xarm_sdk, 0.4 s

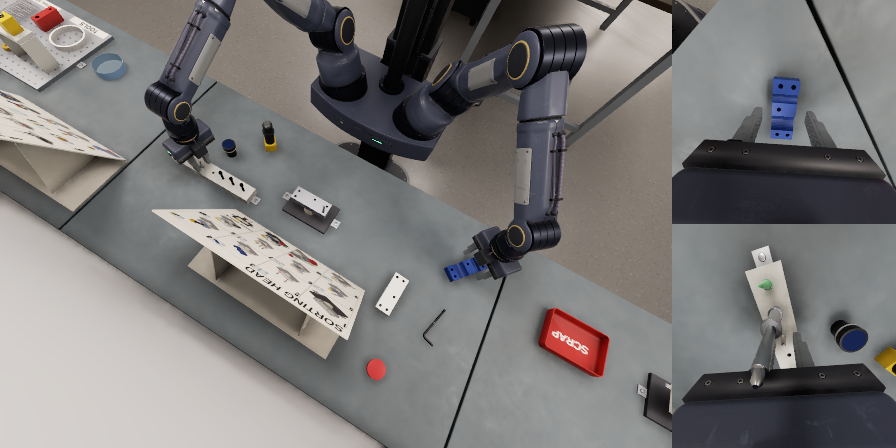R 574 -312 895, 1 0 -100, -98 17 -1, 25. L 436 470 903, 0 0 -100, 65 76 0, 62. Base. Camera 838 204 1648, -37 -13 -92, -50 86 9
right.set_servo_cartesian([573.9, -311.6, 895.3, -179.7, -0.2, -100.0])
right.set_gripper_position(193)
left.set_servo_cartesian([435.7, 470.1, 902.8, 180.0, 0.0, 139.4])
left.set_gripper_position(478)
base.move(0.0, 0.0, 0.0)

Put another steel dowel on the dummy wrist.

right.set_servo_cartesian([574.1, -311.0, 895.4, -179.6, -0.2, -100.0])
right.set_gripper_position(0)
left.set_servo_cartesian([435.8, 470.1, 902.7, 180.0, 0.0, 139.4])
base.move(-0.1, 0.2, 0.0)
